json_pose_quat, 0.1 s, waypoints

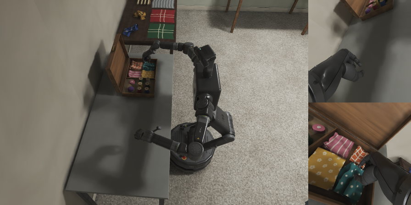R 511 -538 881, -1 14 -99, 100 -2 -2, 13, tips 15 27 124, 15 67 125, 6 43 74, -10 40 66, -21 40 59. L 447 367 934, 0 0 -100, -67 74 0, 5, tips 15 -32 124, 16 -61 125, 7 -44 74, -9 -41 66, -21 -39 60. Base. Camera 281 1130 2336, 6 -62 -78, -100 -8 -2
{"right": {"position": [0.511, -0.538, 0.881], "rotation": [0.054, -0.714, -0.697, -0.043], "gripper": 0.013, "thumb": [0.015, 0.027, 0.124], "index": [0.015, 0.067, 0.125], "middle": [0.006, 0.043, 0.074], "ring": [-0.010, 0.040, 0.066], "little": [-0.021, 0.040, 0.059]}, "left": {"position": [0.447, 0.367, 0.934], "rotation": [0.001, 0.361, -0.932, 0.000], "gripper": 0.005, "thumb": [0.015, -0.032, 0.124], "index": [0.016, -0.061, 0.125], "middle": [0.007, -0.044, 0.074], "ring": [-0.009, -0.041, 0.066], "little": [-0.021, -0.039, 0.060]}, "base": [0.000, 0.000, 0.000]}

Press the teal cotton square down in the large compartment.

{"right": {"position": [0.517, -0.556, 0.861], "rotation": [0.054, -0.714, -0.696, -0.044], "thumb": [0.015, 0.028, 0.124], "index": [0.015, 0.066, 0.125], "middle": [0.006, 0.043, 0.075]}, "left": {"position": [0.448, 0.368, 0.933], "rotation": [-0.002, 0.361, -0.933, 0.000], "gripper": 0.006, "index": [0.016, -0.062, 0.125]}, "base": [0.000, -0.001, 0.000]}
